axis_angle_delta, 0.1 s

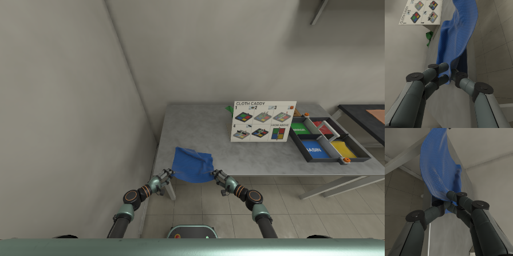R 422 -126 851, 66 67 -33, 44 1 90, 0, tips 0 -5 146, 12 4 147, -12 3 147. L 425 122 851, 67 -67 -32, -43 0 -90, 0, tips 0 9 147, 12 -8 149, -12 -7 148. Base. Head 0 49. Camera 129 0 1595, 66 0 -75, 0 -100 0

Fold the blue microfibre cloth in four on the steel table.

right position: 0.9 0.2 3.7; rotation: 0.00 1.00 -0.07 7.0; gripper: 0.0; thumb: 0.0 1.7 -0.9; index: 0.0 -1.5 -0.7; middle: 0.0 -1.3 -0.6
left position: 0.6 0.3 3.5; rotation: 0.00 1.00 0.00 7.0; thumb: 0.0 -2.1 -1.1; index: 0.0 1.8 -0.8; middle: 0.0 1.5 -0.7
base: 0.0 0.0 0.0
